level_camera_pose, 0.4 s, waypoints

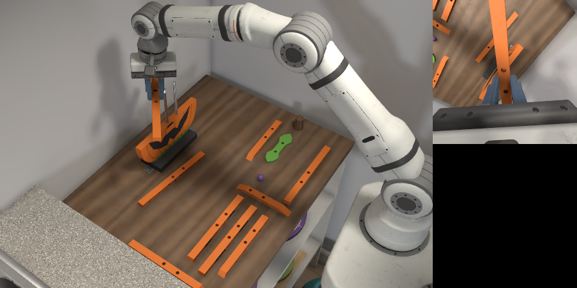R -157 888 1013, -3 100 0, -99 -3 -10, 19. Base. Camera 1168, 0 73 68, 100 0 0
R461722503497600500401497490019 B500500500

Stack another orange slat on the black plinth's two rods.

R466720516492600505413491548009
